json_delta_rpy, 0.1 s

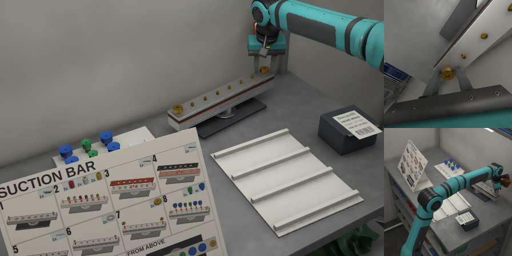R 858 -137 104, 15 -14 -98, 66 75 0, 38. Base. Camera -31 877 849, 63 -50 -59, -65 -76 -4

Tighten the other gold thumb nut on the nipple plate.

{"arm": {"position": {"x": -0.1, "y": 0.3, "z": -0.3}, "rotation": {"roll": 0.0, "pitch": 0.3, "yaw": 0.2}, "grip": 0.00}}
